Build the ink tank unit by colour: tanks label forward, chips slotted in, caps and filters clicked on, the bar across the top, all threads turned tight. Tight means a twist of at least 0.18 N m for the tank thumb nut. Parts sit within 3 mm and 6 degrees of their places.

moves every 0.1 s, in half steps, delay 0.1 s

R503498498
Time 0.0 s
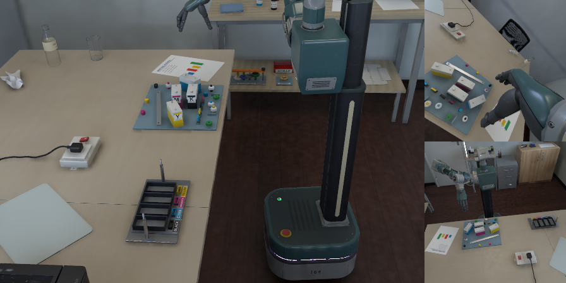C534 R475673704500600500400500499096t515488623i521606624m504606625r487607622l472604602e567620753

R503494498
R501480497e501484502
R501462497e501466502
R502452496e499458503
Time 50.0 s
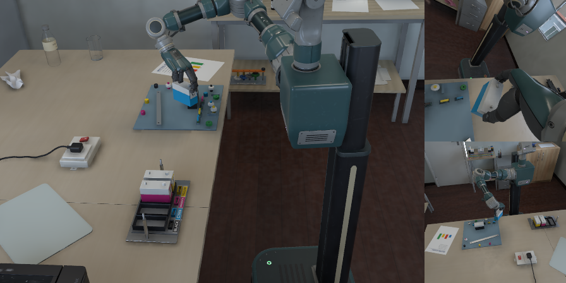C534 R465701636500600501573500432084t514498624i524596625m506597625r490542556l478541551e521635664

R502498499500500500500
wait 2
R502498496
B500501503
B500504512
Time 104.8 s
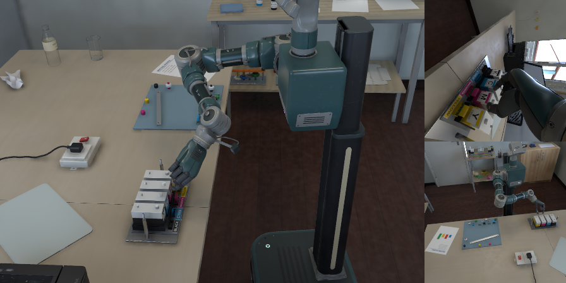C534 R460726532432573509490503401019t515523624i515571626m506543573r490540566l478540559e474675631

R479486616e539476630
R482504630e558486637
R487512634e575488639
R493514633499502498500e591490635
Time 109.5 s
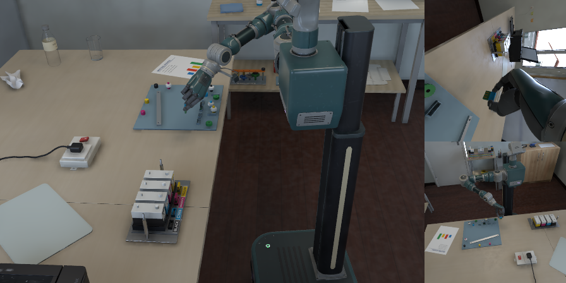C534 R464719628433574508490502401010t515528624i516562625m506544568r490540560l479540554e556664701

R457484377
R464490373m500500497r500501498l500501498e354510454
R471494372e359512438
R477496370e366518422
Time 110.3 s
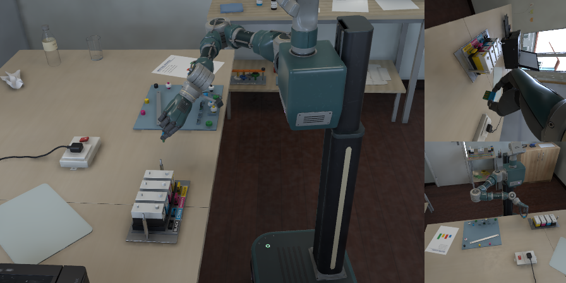C534 R449715575433574508489501401010t516528624i516562625m506545563r490542556l478542551e497671676

R512498369
R520502369e435516369
R527504370e447516371
R532512374e461518368
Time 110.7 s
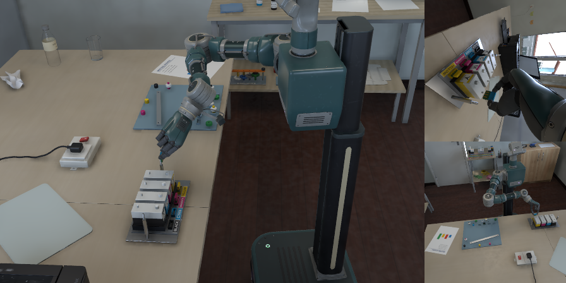C534 R451715544433574508489501401010t516528624i516562625m506545563r490543556l478542550e477675643

R536526381e476528373
R533544401e491538395
R527560427498502501500e502546423
R517568461
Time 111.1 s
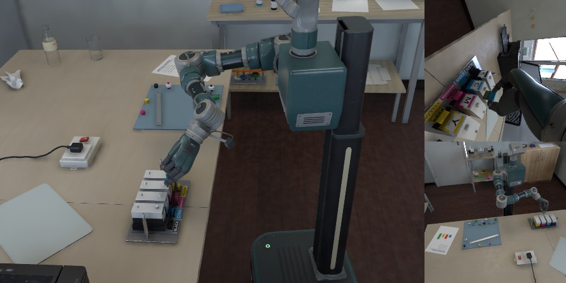C534 R457720523433574509489501401010t516528624i516562625m506545563r490543556l478542550e474680624

R507568484
R503558498500498500500
R502542499
R502522499
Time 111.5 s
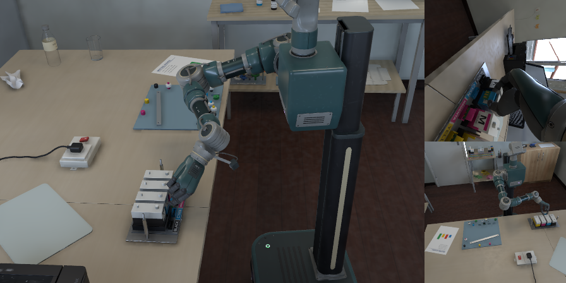C534 R459734518433574509488501401010t516528624i516562625m506545563r490543556l478542550e476689618

R502508499
hold
hold
hold
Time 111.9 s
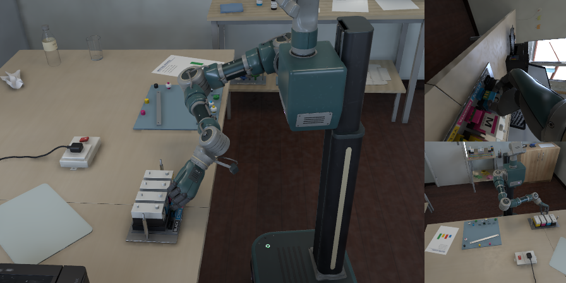C534 R459737518433574508488501401010t516528624i516562625m506545563r490543556l478542550e476691618

hold
R503498501
R504500502
R503500501
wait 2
R501502497503500501500
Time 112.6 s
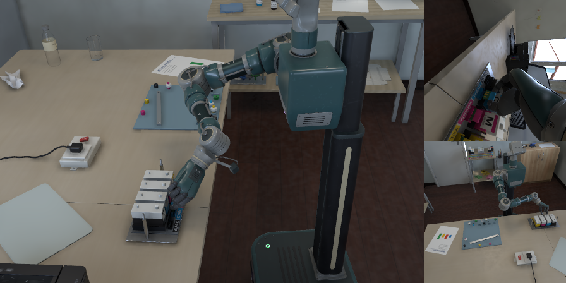C534 R459737518433574508488501401010t516528624i516562625m506545563r490543556l478542550e476691619

R501506497506500503500
R502508496506500503500
R502506496
R502508499
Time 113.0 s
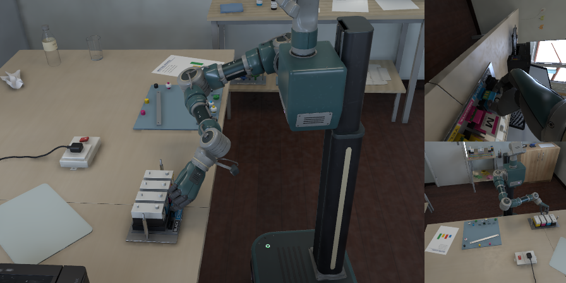C534 R459738518432572511488504401010t516528624i516562625m506545563r490543556l478542550e476691617

R502510499
R502512499
R502512499
R502510499
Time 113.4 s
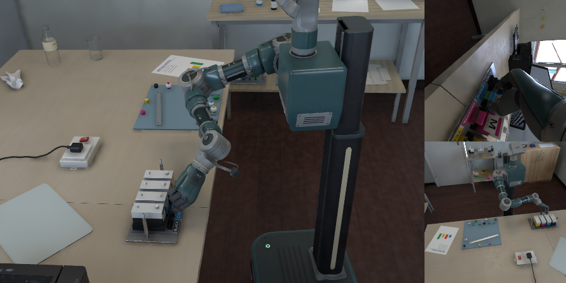C534 R459740518432572511488504401010t516528624i516562625m506545563r490543556l478542550e477692617

R502510499
hold
hold
hold
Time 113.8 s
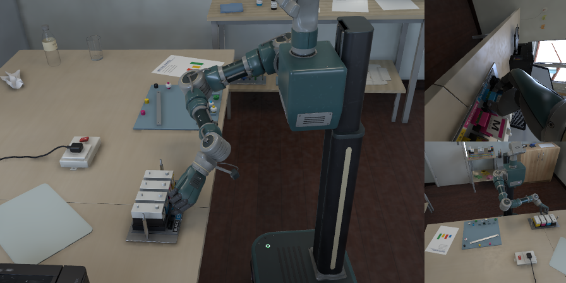C534 R459742518432572511488504401010t515528624i516562625m506545563r490543556l478542550e477693617

Rt500506499i500494499
Rt501500500i500499500
Rt500499500i500501500
Rt500498500i500501500
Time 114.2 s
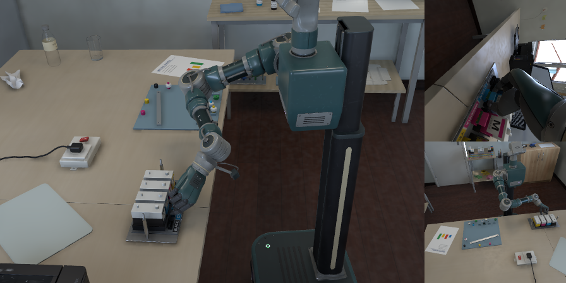C534 R459742518432572511488504401012t515527624i515563626m506545563r490543556l478542550e477693617

Rt500498500i500502500
Rt500497500i500503500
Rt500496500i500506500m500499504r500498504l501498503
R502500499t500498500l500499503
